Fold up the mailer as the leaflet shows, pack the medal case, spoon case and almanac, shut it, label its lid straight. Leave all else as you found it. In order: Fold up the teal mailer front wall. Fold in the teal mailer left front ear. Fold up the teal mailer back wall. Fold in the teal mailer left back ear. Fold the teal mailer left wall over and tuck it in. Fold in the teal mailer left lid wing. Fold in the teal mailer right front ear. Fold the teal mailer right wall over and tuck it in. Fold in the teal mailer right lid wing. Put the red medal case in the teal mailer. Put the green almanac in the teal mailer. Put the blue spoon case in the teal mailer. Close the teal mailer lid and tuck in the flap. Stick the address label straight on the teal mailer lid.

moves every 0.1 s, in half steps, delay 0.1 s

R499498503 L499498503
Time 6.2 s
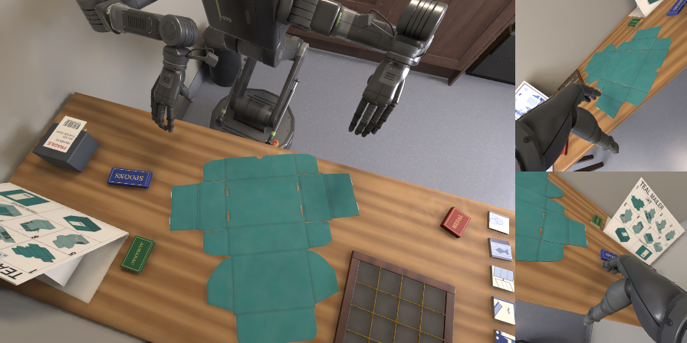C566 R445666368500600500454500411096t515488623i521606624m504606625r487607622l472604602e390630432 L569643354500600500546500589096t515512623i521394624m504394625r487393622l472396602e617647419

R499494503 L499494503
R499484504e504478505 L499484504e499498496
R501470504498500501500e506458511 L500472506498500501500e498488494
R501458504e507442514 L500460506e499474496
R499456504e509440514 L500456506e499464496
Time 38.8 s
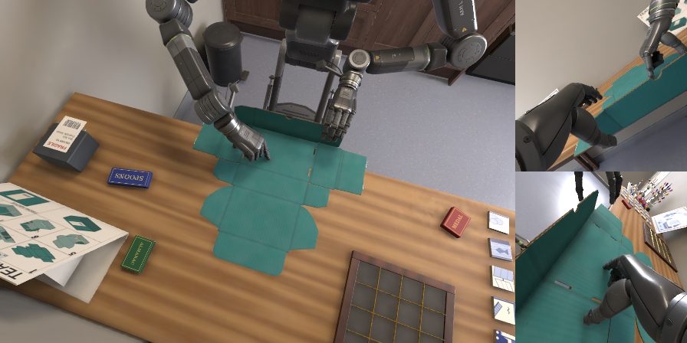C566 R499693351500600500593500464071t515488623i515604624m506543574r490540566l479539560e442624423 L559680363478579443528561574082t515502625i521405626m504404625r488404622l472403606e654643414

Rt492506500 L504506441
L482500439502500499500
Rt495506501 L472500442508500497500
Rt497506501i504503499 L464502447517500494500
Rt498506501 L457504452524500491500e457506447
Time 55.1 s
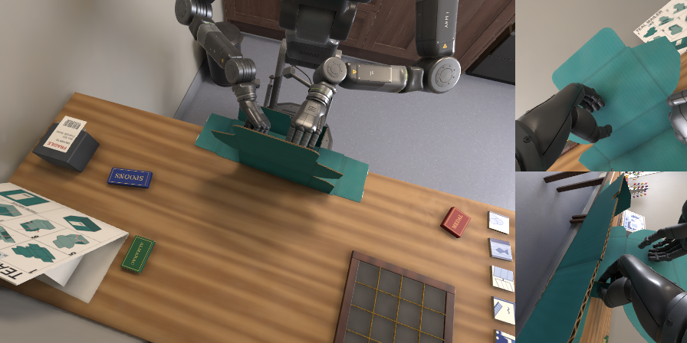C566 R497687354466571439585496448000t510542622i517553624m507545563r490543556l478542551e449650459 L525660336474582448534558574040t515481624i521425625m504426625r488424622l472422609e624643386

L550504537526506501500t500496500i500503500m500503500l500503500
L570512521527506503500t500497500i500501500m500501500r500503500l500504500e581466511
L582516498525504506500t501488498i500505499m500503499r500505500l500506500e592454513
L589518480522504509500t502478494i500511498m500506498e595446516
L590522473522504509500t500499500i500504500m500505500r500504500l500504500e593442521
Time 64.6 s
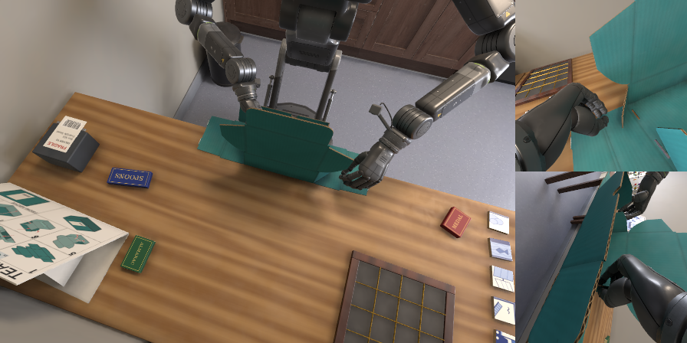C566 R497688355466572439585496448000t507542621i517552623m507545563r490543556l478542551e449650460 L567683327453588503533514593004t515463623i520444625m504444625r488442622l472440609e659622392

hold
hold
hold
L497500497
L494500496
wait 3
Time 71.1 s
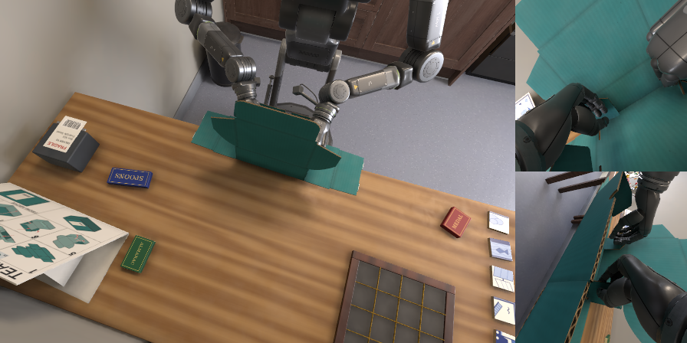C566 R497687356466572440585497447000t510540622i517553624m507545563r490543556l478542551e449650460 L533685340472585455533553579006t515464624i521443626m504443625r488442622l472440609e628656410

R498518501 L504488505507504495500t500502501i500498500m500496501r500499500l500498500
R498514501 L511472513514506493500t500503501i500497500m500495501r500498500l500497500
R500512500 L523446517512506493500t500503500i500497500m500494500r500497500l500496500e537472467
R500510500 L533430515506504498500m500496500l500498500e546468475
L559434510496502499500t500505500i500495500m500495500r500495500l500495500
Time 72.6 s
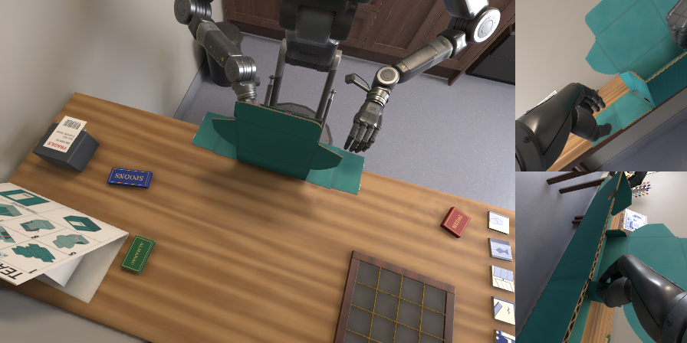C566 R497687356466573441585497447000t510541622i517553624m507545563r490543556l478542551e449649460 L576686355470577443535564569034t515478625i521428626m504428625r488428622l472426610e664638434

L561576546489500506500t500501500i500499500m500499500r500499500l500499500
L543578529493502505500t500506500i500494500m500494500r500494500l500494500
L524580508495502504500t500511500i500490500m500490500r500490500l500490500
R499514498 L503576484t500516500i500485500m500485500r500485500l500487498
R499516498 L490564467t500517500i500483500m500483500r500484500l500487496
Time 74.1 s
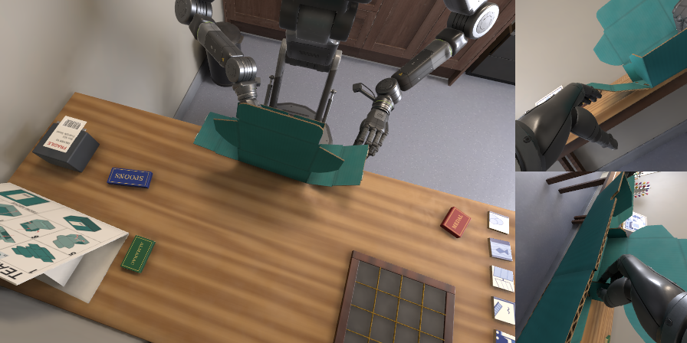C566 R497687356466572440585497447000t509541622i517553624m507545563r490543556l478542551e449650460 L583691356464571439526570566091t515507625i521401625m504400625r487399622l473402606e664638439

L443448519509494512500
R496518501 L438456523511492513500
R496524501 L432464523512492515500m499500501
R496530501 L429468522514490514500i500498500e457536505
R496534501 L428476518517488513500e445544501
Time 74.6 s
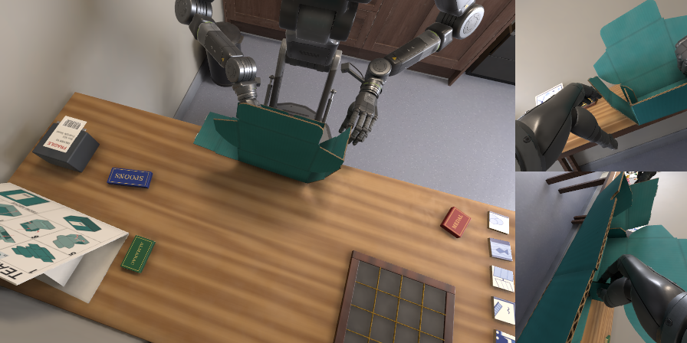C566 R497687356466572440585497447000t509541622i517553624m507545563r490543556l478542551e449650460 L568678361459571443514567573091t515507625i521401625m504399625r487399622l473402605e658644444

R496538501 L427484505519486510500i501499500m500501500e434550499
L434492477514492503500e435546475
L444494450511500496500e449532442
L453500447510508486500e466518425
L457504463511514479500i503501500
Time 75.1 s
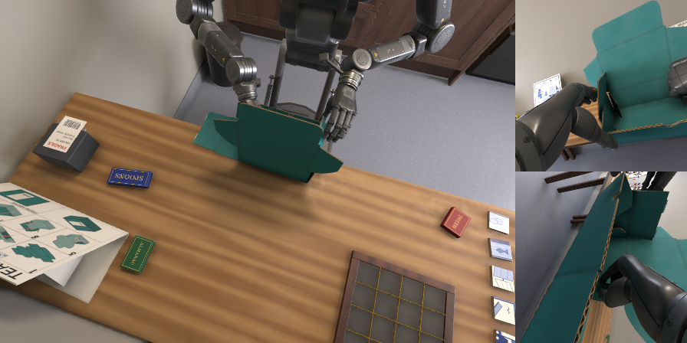C566 R498688356466572439585496447000t508540622i517552624m507545562r490543556l478542551e450650460 L552674360459576449504558582092t515507625i519399625m504400626r487399622l473401605e643655439

L465508481509516478500t500497501i502503501r500505500l500502501
L476508492506514483500t501493502i502505502m500502500l500503501
L488508496505508490500r500504500
Lm500501500
Lt501496501
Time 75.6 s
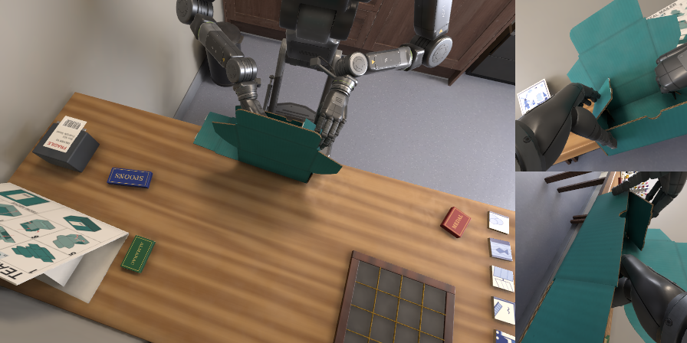C566 R498688356466572439585496447000t508540622i517552624m507545562r490543556l478542551e450650460 L545675356466584457519551584088t514504625i518400626m504401626r487404622l473406607e639656426

hold
hold
hold
L496508489506506487500
L496512484512512474500
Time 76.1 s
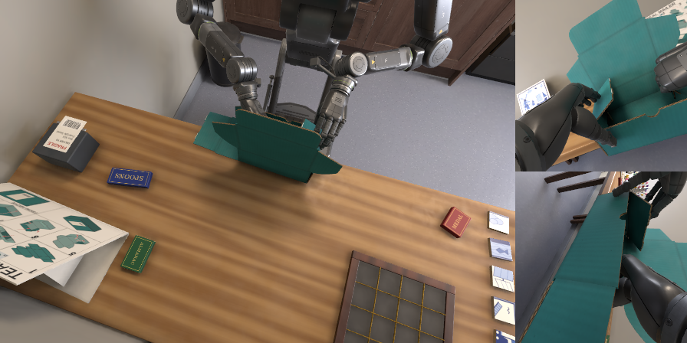C566 R498688356466572439585496447000t508540622i517552624m507545562r490543556l478542551e450650460 L545675356467584457520551584086t514502626i518400626m504402626r487404622l473408608e639656426

L495512481516516469500
L494512483517518466500
L489514487518522468500i501502500
L486514492518524472500
L493512498516528479500t499500500i501500500m501500500r500498500l499495498
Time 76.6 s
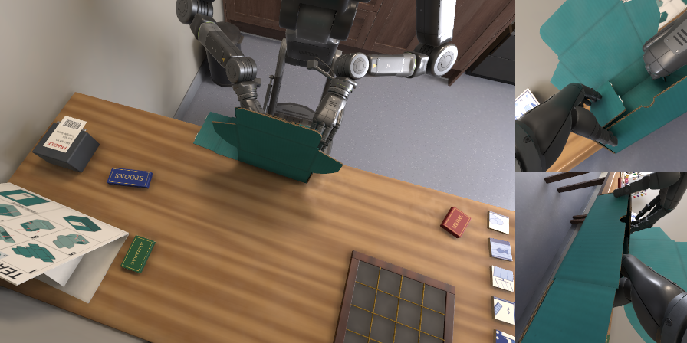C566 R498688356466572439585496447000t508540622i517552624m507545562r490543556l478542551e450650460 L544676354483594470542535584086t516502626i520402626m503400625r487404622l473408608e637653411

L503512503515532488500t499505498i501495499m501499500r500494500l499492496
L514510503513536495500t499508498i501493499m501497501r500491500l499491496
L522508501510538498500i500496499m501500501r500495500
L526506495506538500500r500498500
L529508492503538501500t500499500i500502500m501505500r500502500l500499500
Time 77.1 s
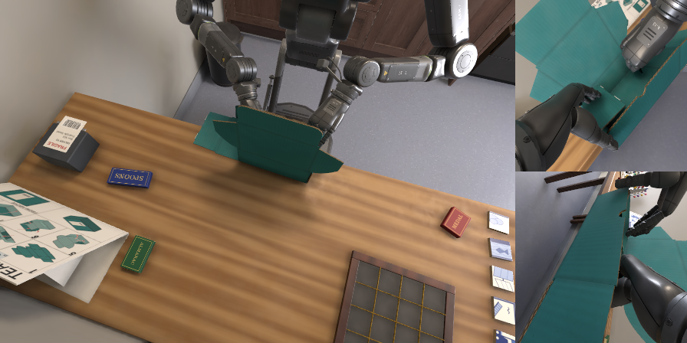C566 R498688355466572439585496447000t508540622i517552624m507545562r490543556l478542551e450650460 L544677356485597482567523570096t515509624i521397625m503393625r487396622l472399604e644644401

L528508490501538502500t500495501i500501500m500503501r500504500l500502501
L525506487501538502500t500487503i500504501m500505501r500504500
L514504480503534501500t500476503i500509502m500508502r500503500
L503504473503530501500t500477502i500510502m500509501r500503500l500502501
L496506472501528502500t501474499i499513502m500509501
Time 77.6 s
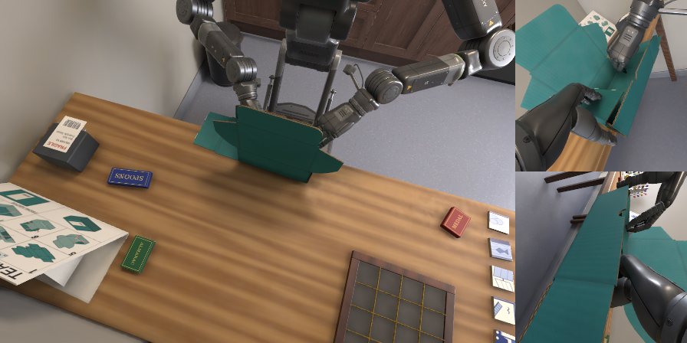C566 R498688355466571439585496447000t508540622i517552624m507545562r490543556l478542551e450650460 L549677355478597489587525543081t515496627i521403627m504396625r487400622l472400605e654629393

L495506470500526500500t501482498m500506500
L493504469496522499500t502479497i499510501m500505500e488466462
L486500469494518500500
L485500471492516501500t502483495i499506498m500504499r500504500l500503502
L481502473490518502500t501487496i500500499m500505499
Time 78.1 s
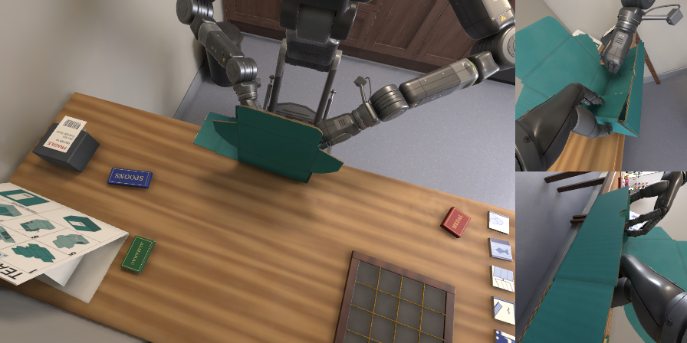C566 R498688355465571439585496447000t508540622i517552624m507545562r490543556l478542551e450650460 L547677349475596492594526522052t515479627i521418629m504407626r487401621l472402605e652620383

L478502476490518502500t500511500i500481497m500501500r500502500l500499500
L477500479490516502500t500516499i500485498m500501500r500502500l500499500
L482504481489514498500t501511498i500487497m500502500r500503500l500503501
L493510486487514494500t501502499i500497499m500502500r500504500l500505502
L498514490486514490500t501484499i500507501m500506500r500505500l500504501
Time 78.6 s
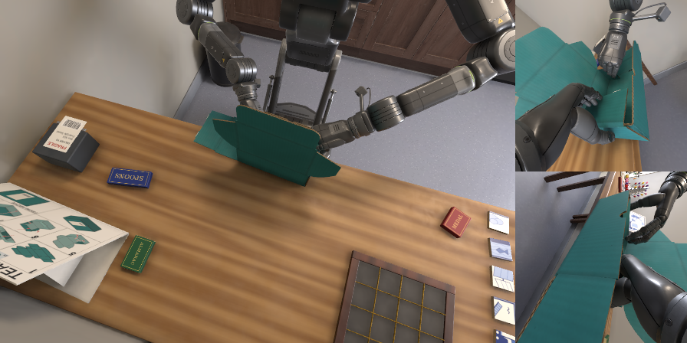C566 R497688355465571439585496447000t508540622i517553624m507545562r490543556l478542551e450650460 L542677345473595487596528504073t515495625i521403626m504411625r487406621l473405607e647620379

L499516492485512488500t501478498i500513501m500508499r500505500l500502501
L500516494485510488500t501471495i500517501m500510499
L498516494485510488500t501475496m500510499
L494516496484512491500t501474495i500511499m500513499r500502500l500501500
L492516496480512492500t501475494i500512498m501513499r500507500l500507500
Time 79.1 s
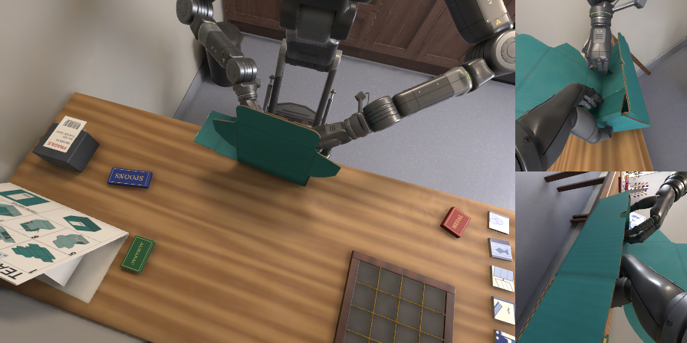C566 R497688355465571439585496447000t508540622i517553624m507545562r490543556l478542551e450650460 L543680343480595477598518490048t516481624i521416627m504418625r487413621l473411609e645619377

L492518496479510495500t501473492i500512497m501513498r500510500l500509500
L494520496477508496500t501470490i500512497m501514497r500513500l499512499
L495520498478508497500t501475493i500507498m500512498r500510500
L493520498476508498500t501476493l500505500
L492522496476508498500t502480495i500502500
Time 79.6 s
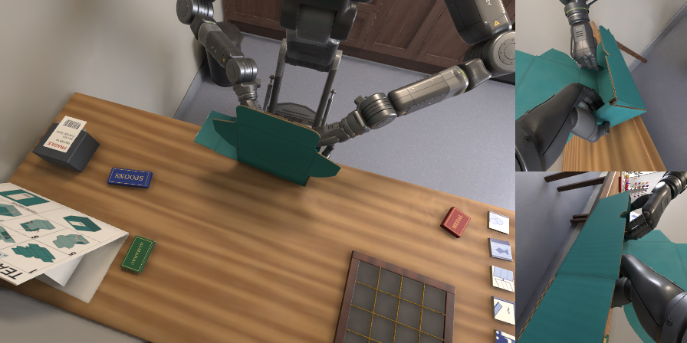C566 R497688355465571439585496447000t508540622i517553624m507545562r490543556l478542551e450650460 L545683342483590460597509479026t516471622i521430624m504431624r488427622l472426609e645620378

L492524496478506497500t503477492i500504499
L493526494479506495500i500504499
R498536505 L495530493481504494500t503472490i500509498m500510498r500503500l500503500
R498526505 L495530493483502495500t504472489r500504500l500504500
R498514505 L495530491488502496500t504472489i500508499
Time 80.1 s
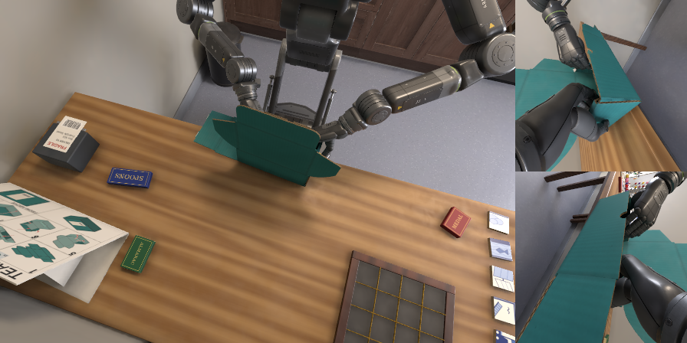C566 R497688355465571439585496447000t508540622i517553624m507545562r490543556l478542551e450650460 L545685341482580443596501472020t515468622i521433623m504434623r488430621l473428609e646625382

R499502503 L498528490t504474490i500506499
R500494500 L501528491499500498500t504473490
R502494499 L505524496503504501500t505472489i500507499
L507522495507508506500
L507518495508512510500
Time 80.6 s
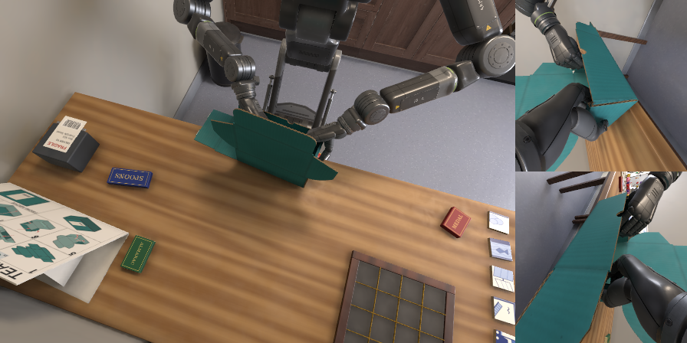C566 R496686356465573441585498447000t510540622i517552624m507545563r490543556l478542551e448649459 L545686340480576438595500470018t513467622i520434623m503435624r488433621l473431609e647626383

Rt508530484 L506516493507512512500
L504514494506510511500
L506512493505506507500
hold
Lt505478491i500511497m501512496
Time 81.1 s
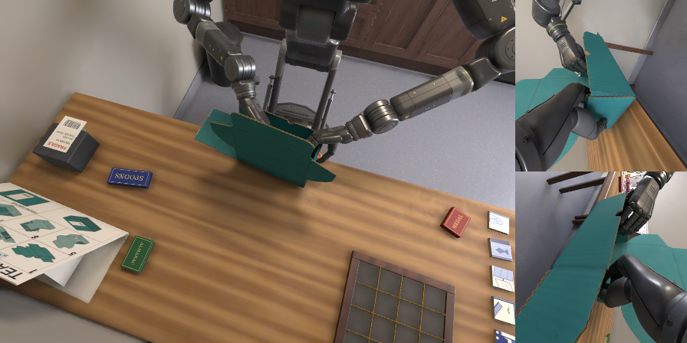C566 R496686356465573441585498447000t510540622i517552624m507545563r490543556l478542551e448649459 L546686340467575443591511461016t513463621i520431624m503432625r488433621l473431609e648614376

L501512496r500505499
hold
hold
L501510502503500501500
L503508508503502503500
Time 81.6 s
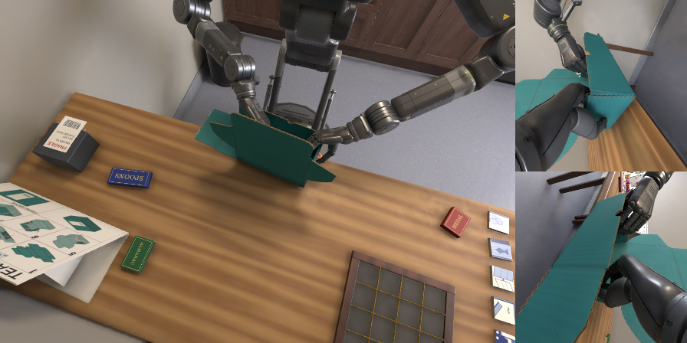C566 R496686356465573441585498447000t510540622i517552624m507545563r490543556l478542551e448649459 L546686340466575443591511461016t513463621i520431624m503432625r487434621l473431609e647612375

Rt507530485 L504508511504504505500
L505506515504504505500r501502499
L506504517504504505500
L505502519504504505500
L504500518504506505500i500512497m501513495r500504499
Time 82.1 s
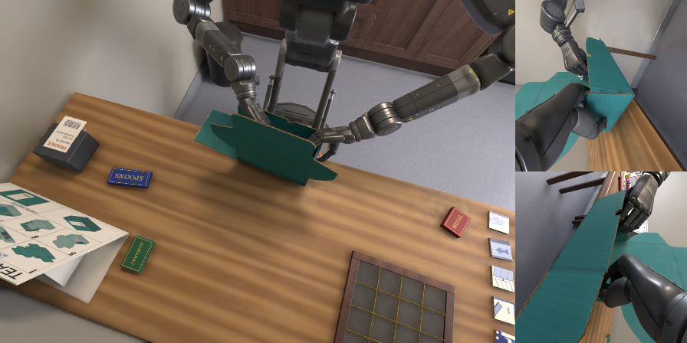C566 R497686355465573441585498447000t510540622i517552624m507545563r490543556l478542551e448649459 L547686341462575446589516458016t514463621i520431625m503432626r488434621l473431609e646605371

L504500516504506505500
R501504502 L500500511
Lt503481492i500514496r500503499
hold
hold
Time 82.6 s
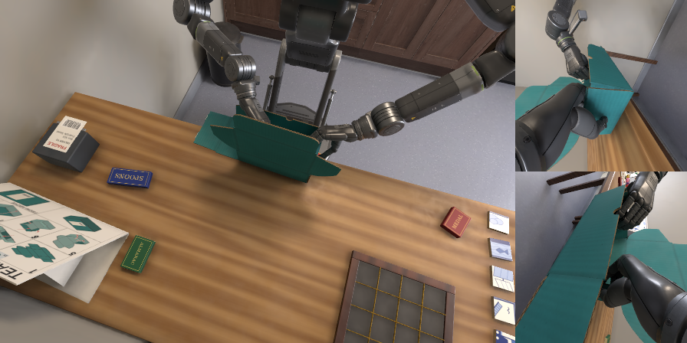C566 R497686355466573441585498447000t509540622i517552624m507545563r490543556l478542551e448649459 L548685344458575448588518456015t515462621i520430625m504433626r488434621l473431609e644601369

R501516502
R501530502
R499536503 L498500505
R497538503 Lt501481492m501513494r500502500
R497538503t510530485
hold
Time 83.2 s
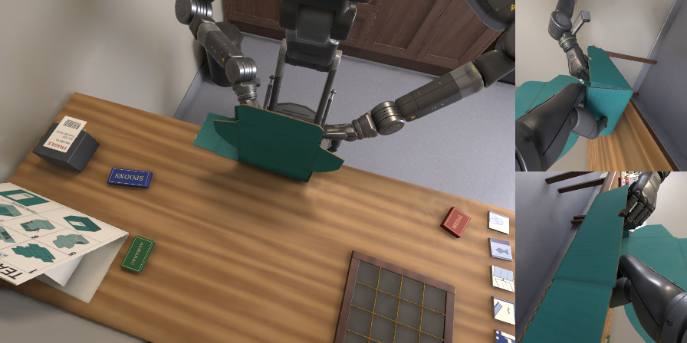C566 R497688355466572440585496447000t508540622i517552624m507545562r490543556l478542551e449650460 L548685344458574448588518456015t515462621i520430625m504433626r487435621l473431609e644601369

Lr500499500
hold
hold
L492502496499496498500t499488496i501508498m500510496r500501499
L488504496499494496500t499494498i501505498m500508496e516540522
L479506501501494496500t498497500i500502499m500507497e519564536
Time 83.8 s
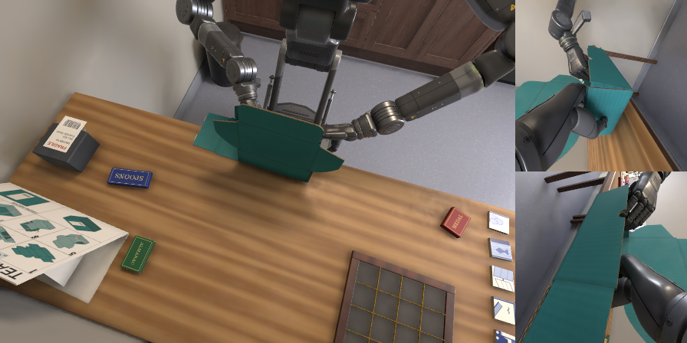C566 R498688355466572439585496447000t508540622i517552624m507545562r490543556l478542551e450650460 L547685344459575447588518457015t515462621i520431625m504433626r487434621l473431609e645602370

L482508496499494492500t498499500i500502499m501506497e520584550
L485512488498490488500t498497499i500499500m501503499e515600565
L487516481496482482500t499496499i500497501m501500500e499600560
L487514481495480481500e484584549
L485512482494480483500t501496499i500498500m500501500e475564530
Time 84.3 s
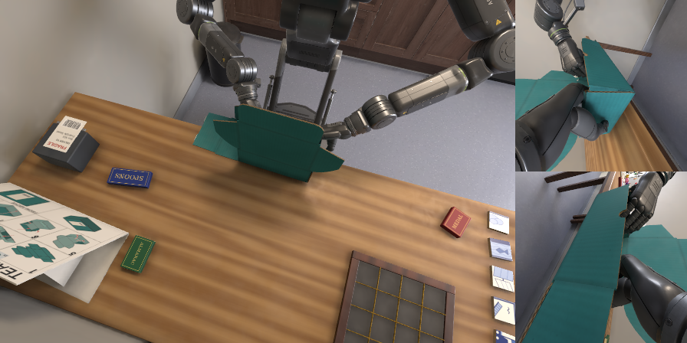C566 R498688355465571439585496447000t508540622i517552624m507545562r490543556l478542551e450650460 L545687344471577443593508464022t512470623i521430624m504435624r487435621l473431609e649623383

L488510485496486489500i500498500r500499501
L491506488498492494500t501495499
Lm500501500
hold
Lt501495499
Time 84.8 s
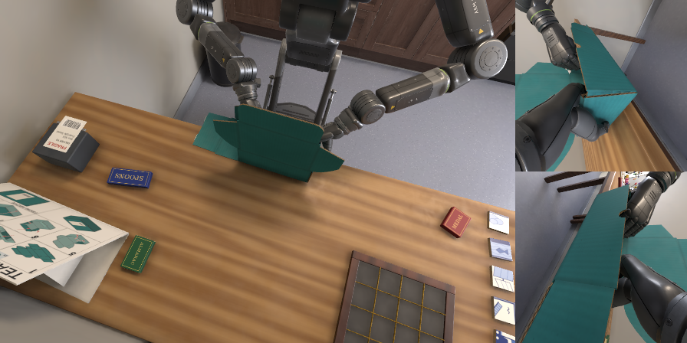C566 R498688355466571439585496447000t508540622i517552624m507545562r490543556l478542551e450650460 L544689342484577438596498473025t513471623i521427625m504434624r487434622l473431609e645632387

Lt501490498i500502500m500502500
Lt502478493i500508499m500505499r500501499
Lt503468487i500514497m500508498r500502499
Li500511497r500503499
Lt504470487i500510497m500510498r500503499l500503500
Lm500510497l500504500
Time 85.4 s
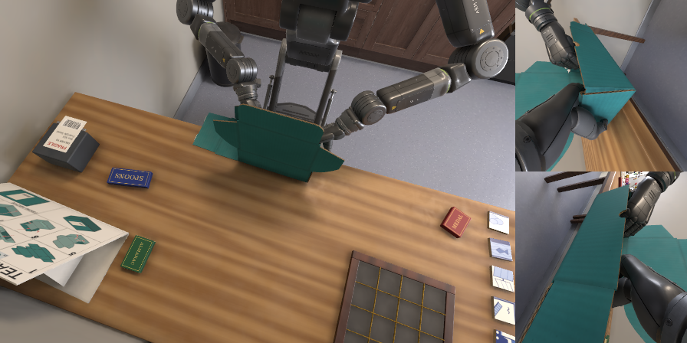C566 R498688355465571439585496447000t508540622i517552624m507545562r490543556l478542551e450650460 L545689341485577438596498474015t513465622i521435624m504436624r487436621l473431609e646631387

Lr501502500
Lt504471487m500509497
hold
Lr500502500
L489500498
Lt505471486
L489500498502504506500r500502499
L491498499503508509500
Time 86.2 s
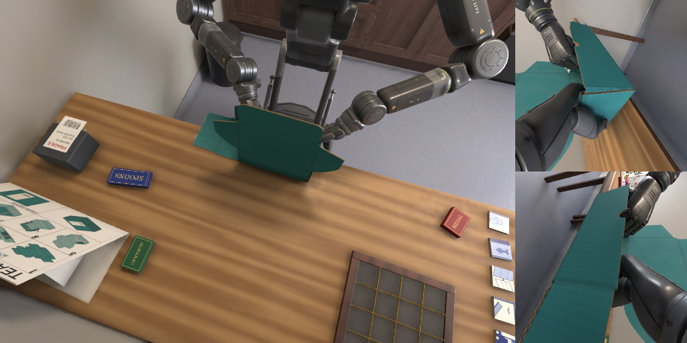C566 R498688355465571439585496447000t508540622i517552624m507545562r490543556l478542551e450650460 L545689341485577438596498474013t513465622i521436623m504437625r488438621l472435609e646631387

L493496498505510513500m500508497
L493494498506514517500
R493536505 L491492499504514518500
L493492498503508514500i499507498
L493494498502504510500t504471486i499506498
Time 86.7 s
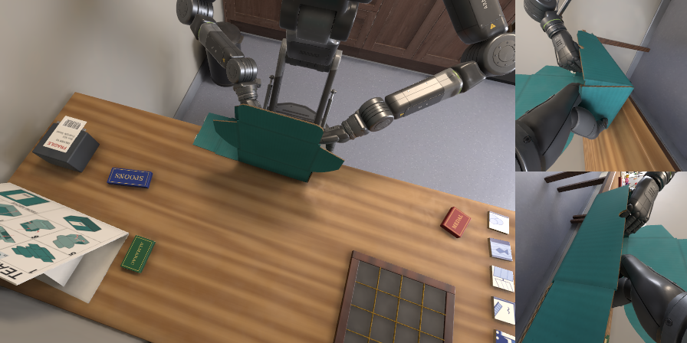C566 R498688355465571439585496447000t508540622i517552624m507545562r490543556l478542551e450650460 L546688341472577442593508465012t514465622i521436623m504438625r488438620l472435609e648623382

hold
hold
L491496499501502502500
L489496500509500497500t502478491i500502500m500506498r500501500
L488500502517498489500t501484494i500499500m500504498
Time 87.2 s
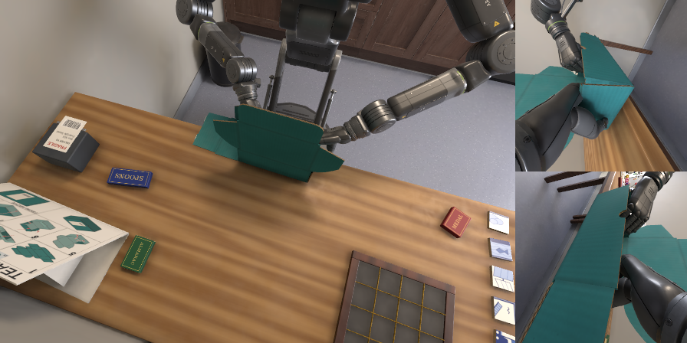C566 R497688355466571439585496447000t508540622i517552624m507545562r490543556l478542551e450650460 L546688341470577443593510464012t514464622i520437623m504438625r488438620l472435609e648621381

L488502502522494485500t501488496i500497501m500503499
L488506502525492480500t501490497i501496501r500501500
L488510502525494480500t502492497i500498500m501502499r500500501
L490510502520496486500t503492498i500499500m501502500
L492510503514496491500t504493498i500499500m500501500r500501500
